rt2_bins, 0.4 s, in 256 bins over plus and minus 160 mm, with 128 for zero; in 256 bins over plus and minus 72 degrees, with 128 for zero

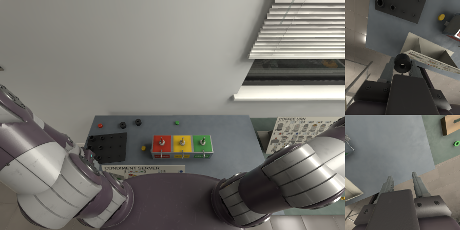R 178 -438 984, 1 -1 -100, -28 -96 0, 52. L 192 348 1086, -2 0 -100, 20 -98 -1, 42. Base. Head 0 55. Camera 13 0 1734, 57 0 -82, 0 -100 0

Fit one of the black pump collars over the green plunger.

0 128 128 128 128 128 128 114 182 77 119 128 128 146 154 128 128 128 128 128
